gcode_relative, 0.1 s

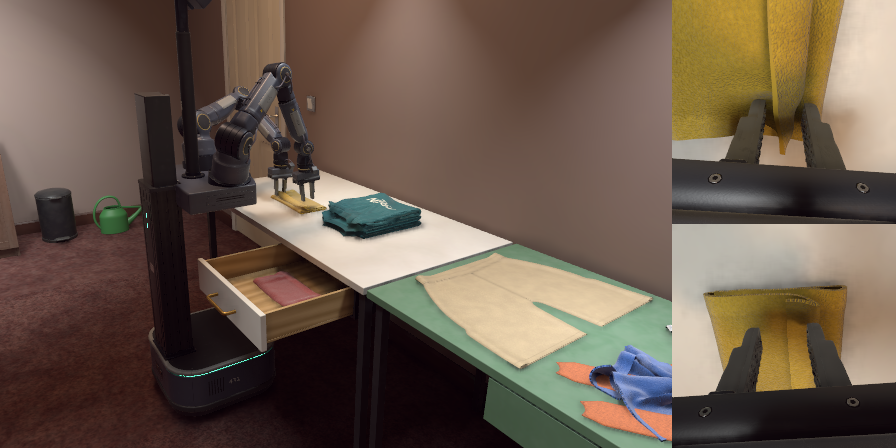R 438 -99 845, 9 1 -100, -100 1 -9, 35. L 423 123 813, -3 0 -100, -100 0 3, 28. Base. Camera -693 -1946 1491, 54 77 -33, 82 -56 2

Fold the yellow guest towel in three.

T2 G91 G1 X0.0 Y0.0 Z0.0 A0.0 B0.0 C0.0 S18.2
